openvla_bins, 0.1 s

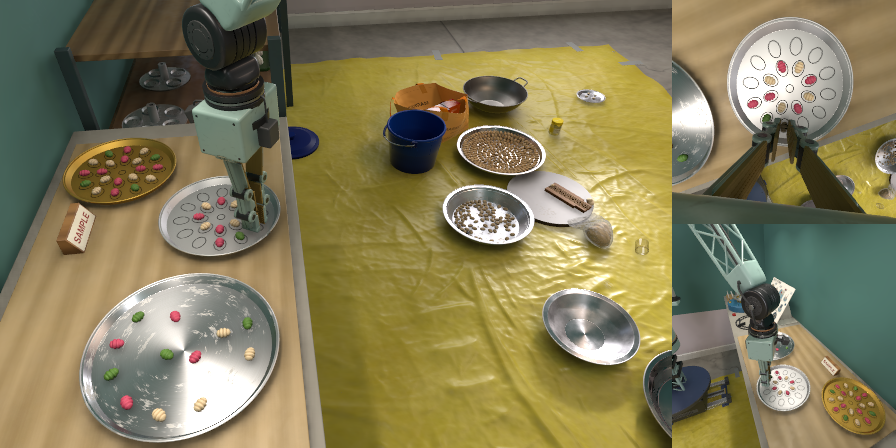R -149 -15 920, 0 74 68, 38 -63 68, 14. Camera 658, 0 -73 -68

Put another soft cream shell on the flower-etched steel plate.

128 129 129 128 128 128 20
